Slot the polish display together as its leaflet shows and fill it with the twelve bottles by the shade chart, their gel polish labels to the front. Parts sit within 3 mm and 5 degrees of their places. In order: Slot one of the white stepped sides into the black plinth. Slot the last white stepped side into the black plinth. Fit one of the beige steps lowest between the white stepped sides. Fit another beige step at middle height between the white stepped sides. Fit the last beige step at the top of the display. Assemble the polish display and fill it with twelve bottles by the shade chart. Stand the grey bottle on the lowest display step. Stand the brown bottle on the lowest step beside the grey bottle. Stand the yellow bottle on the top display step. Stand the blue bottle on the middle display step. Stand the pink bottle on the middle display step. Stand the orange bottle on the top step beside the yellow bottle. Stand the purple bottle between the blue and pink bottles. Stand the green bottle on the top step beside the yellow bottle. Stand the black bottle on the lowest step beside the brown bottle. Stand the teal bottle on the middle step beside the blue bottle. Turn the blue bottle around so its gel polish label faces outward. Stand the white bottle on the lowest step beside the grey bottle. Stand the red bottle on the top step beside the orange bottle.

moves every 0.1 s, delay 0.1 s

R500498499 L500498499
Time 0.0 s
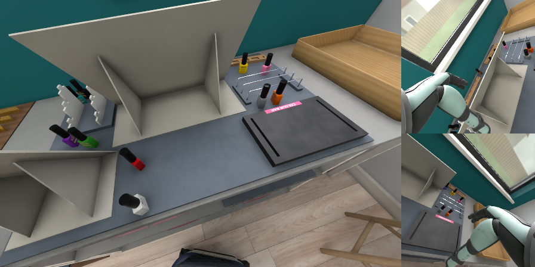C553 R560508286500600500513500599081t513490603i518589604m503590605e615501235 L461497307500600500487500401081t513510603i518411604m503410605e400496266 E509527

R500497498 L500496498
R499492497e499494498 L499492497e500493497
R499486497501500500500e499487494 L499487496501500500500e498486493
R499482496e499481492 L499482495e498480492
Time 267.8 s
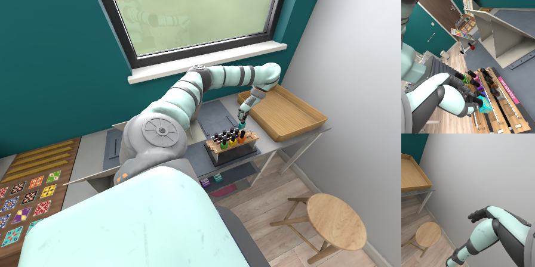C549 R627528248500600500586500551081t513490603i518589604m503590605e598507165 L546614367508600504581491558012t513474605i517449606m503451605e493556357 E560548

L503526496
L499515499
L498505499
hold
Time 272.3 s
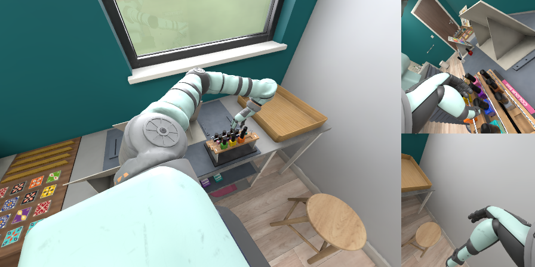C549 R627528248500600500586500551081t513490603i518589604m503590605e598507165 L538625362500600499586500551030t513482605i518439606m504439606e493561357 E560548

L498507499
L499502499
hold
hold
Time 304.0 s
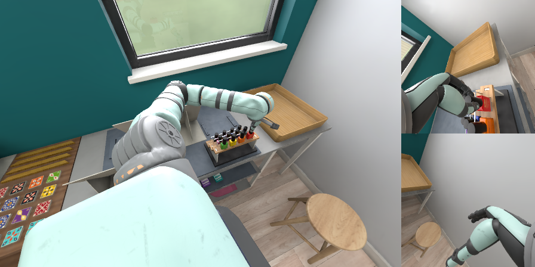C549 R627528248500600500586500551081t513490603i518589604m503590605e598507165 L554618355490599496449491414012t514474604i517449605m503450606e473569357 E560548

L499506499
L499504500501500500500
L499502500
L499500499
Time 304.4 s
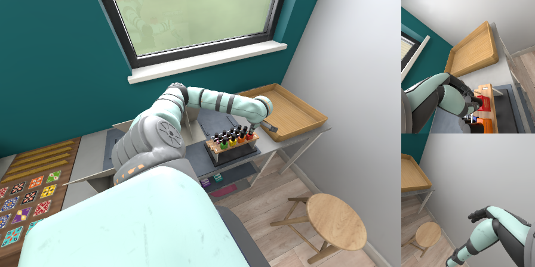C549 R627528248500600500586500551081t513490603i518589604m503590605e598507165 L554621356490599497449492414012t514474604i517449605m503450606e473571357 E560548

L499499499
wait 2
Lt499499500i501501500m500500499
L499498499i500501500m500501500
Lt500501500i500499500m500499500
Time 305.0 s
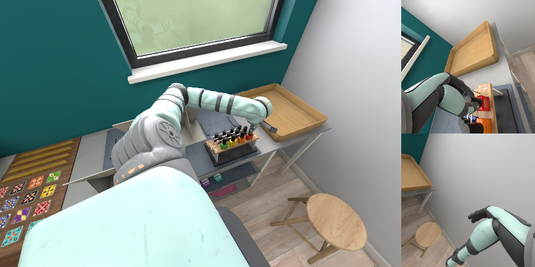C549 R627528248500600500586500551081t513490603i518589604m503590605e598507165 L553621356490599497449492414013t514474604i517449605m503450606e473571357 E560548

L499498499m500499500
Lt500501500i500498500m500498500
Lt500502500i500497500m500498500
Lt500504500i499496500m500496500
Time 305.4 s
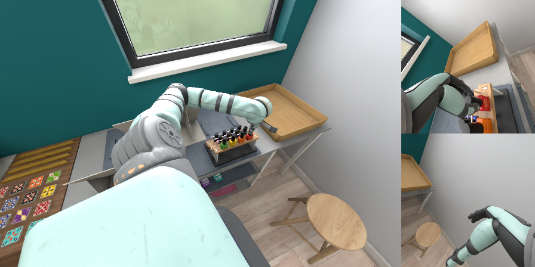C549 R627528248500600500586500551081t513490603i518589604m503590605e598507165 L553621356490599497449492414017t514476605i517447605m503447606e473571357 E560548

hold
Lt500501500i500498500m500496500
L499494499500501500500
L498484500500502500500t499500500i501499500
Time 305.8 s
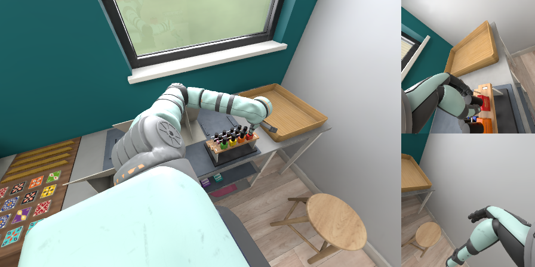C549 R627528248500600500586500551081t513490603i518589604m503590605e598507165 L553621356490599497449492414023t514479605i516443605m503444606e473571357 E560548

L493475506500507499500
L484472519500517498500
L476474528500526498500
L473478531500531497500
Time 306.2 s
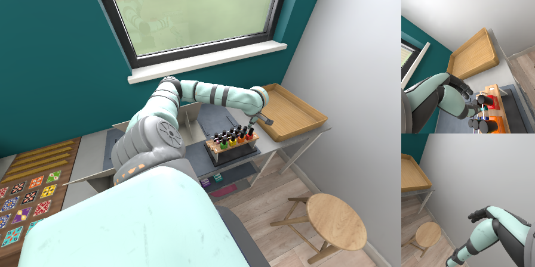C549 R627528248500600500586500551081t513490603i518589604m503590605e598507165 L548611361491600499434493426024t513479605i517443605m503442606e460559358 E560548

L474482532499532497500
L475484532499533497500
Re501500502 L475485533499532497500e478477491
L474484535498531497500
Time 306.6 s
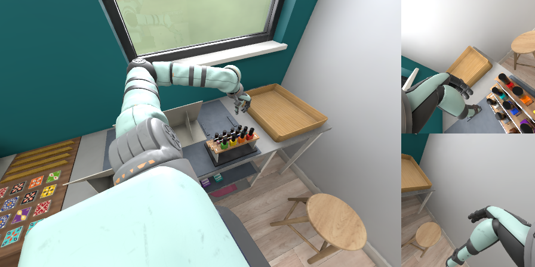C549 R627528248500600500586500551081t513490603i518589604m503590605e599507165 L538604376495600501406496466024t513479605i517442605m503442606e446545354 E560548

L475484534498529497500
L478486529499523497500
L483490520499516498500
L491495509
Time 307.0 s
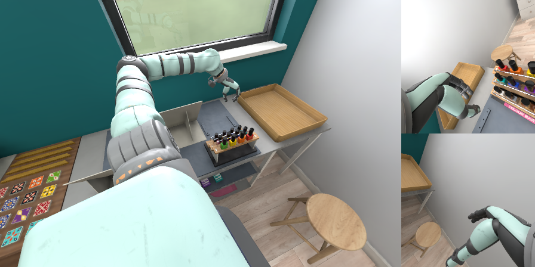C549 R627528248500600500586500551081t513490603i518589604m503590605e599507165 L528598390501600500400501504024t513479605i517442605m503442606e444547353 E560548

hold
hold
hold
L499498498
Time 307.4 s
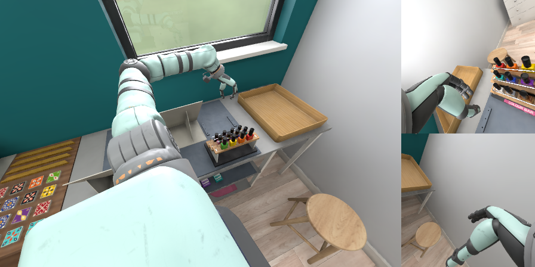C549 R627528248500600500586500551081t513490603i518589604m503590605e599507164 L527597391501600499400501508024t513479605i517442605m503442606e444548353 E560548

hold
hold
hold
hold
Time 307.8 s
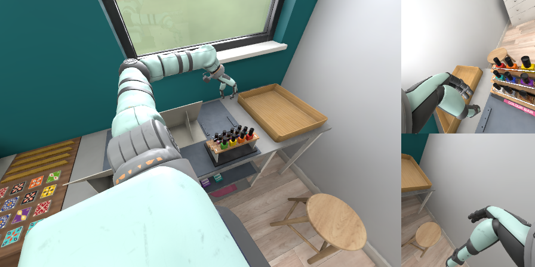C549 R627528248500600500586500551081t513490603i518589604m503590605e599507165 L527597391500600499400500508024t513479605i517442605m503442606e444548353 E560548

hold
hold
hold
hold
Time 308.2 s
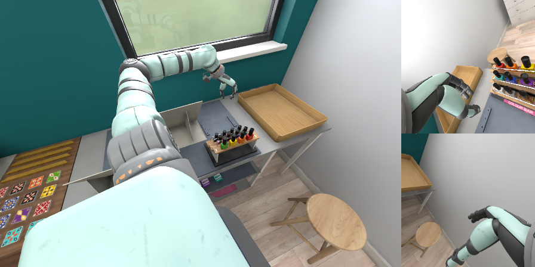C549 R627528248500600500586500551081t513490603i518589604m503590605e599507165 L527597391500600499400500508024t513479605i517442605m503442606e444548353 E560548

hold
hold
hold
hold
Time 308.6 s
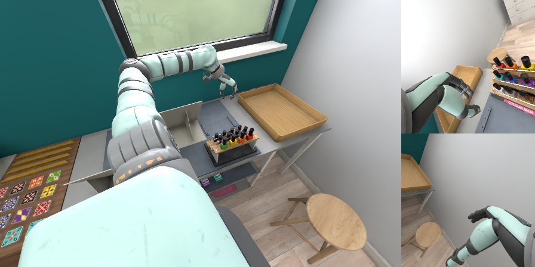C549 R627528248500600500586500551081t513490603i518589604m503590605e599507165 L527597391500600499400500508024t513479605i517442605m503442606e444548353 E560548

done
